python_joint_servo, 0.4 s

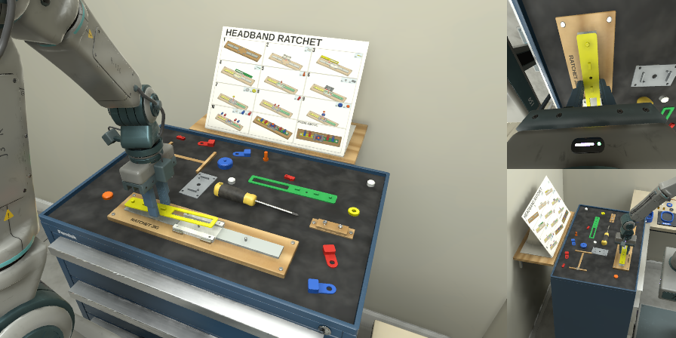R joints 9 10 22 131 -11 41 -71, 403 59 43, 0 -6 -100, 100 4 0, 29. Torso joints 551. Base. Camera -39 -368 538, 74 35 -57, 43 -90 0
arm.servo_j([0.152, 0.169, 0.388, 2.289, -0.186, 0.718, -1.240])
arm.gripper.move(0.029)
torso.move(0.551)
base.move(0.000, 0.000, 0.000)

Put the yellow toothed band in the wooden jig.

arm.servo_j([0.158, 0.168, 0.388, 2.298, -0.179, 0.699, -1.246])
arm.gripper.move(0.000)
